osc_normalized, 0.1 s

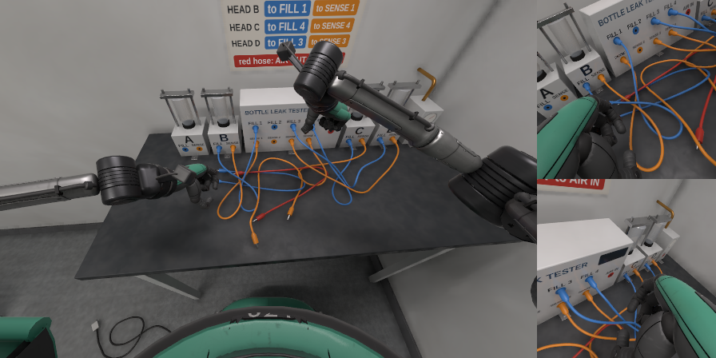R 528 -125 1049, 22 14 -97, 56 -83 1, 14, tips 18 27 106, 17 67 108, 6 44 74, -10 40 66, -22 39 59. L 383 145 942, -5 -33 -94, -99 13 1, 13, tips 17 -27 106, 17 -67 108, 6 -44 74, -10 -40 66, -21 -39 59. Base. Head 0 47. Camera 109 0 1351, 63 0 -78, 0 -100 0

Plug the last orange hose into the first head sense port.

[0.000, 0.000, 0.000, 0.000, 0.000, 0.000, 0.70, 0.000, 0.000, 0.000, 0.000, 0.000, 0.000, 0.000, 0.000, 0.000, 0.000, 0.000, 0.000, 0.000, 0.000, 0.000, -0.094, -0.067, -0.020, -0.005, 0.004, -0.213, 0.73, 0.000, 0.000, 0.000, 0.000, 0.000, 0.000, 0.000, 0.000, 0.000, 0.000, 0.000, 0.000, 0.000, 0.000, 0.000, 0.000, 0.000, 0.000, 0.000, 0.000]
